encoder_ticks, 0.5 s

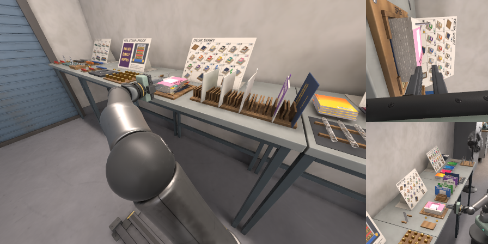R joints -66 30 -48 78 108 -63 8, 651 156 75, 72 -69 0, 1 1 100, 16. Torso joints 75. Base. Head -9 34. Camera 20 137 256, 82 -12 -56, -15 -99 0
1298,2386,1503,2936,3272,1337,2144,16,75,0,0,2048,1950,2435

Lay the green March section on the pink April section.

1196,2247,1453,3120,3156,1308,1961,16,76,0,0,2048,1950,2436
